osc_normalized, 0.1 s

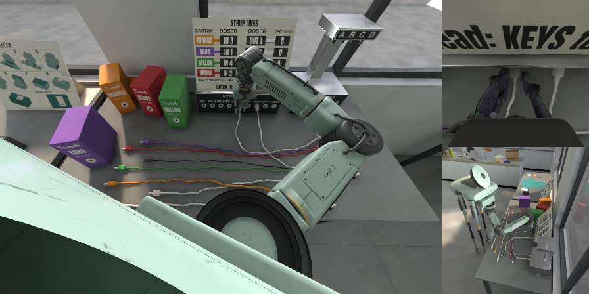R 752 164 64, 21 8 -97, 39 -92 1, 25. Base. Head 24 57. Camera 220 29 550, 50 22 -84, 41 -91 0

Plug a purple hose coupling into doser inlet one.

[-0.017, -0.008, 0.037, -0.004, 0.013, 0.003, 0.58, 0.000, 0.000, 0.000, 0.000, 0.000]
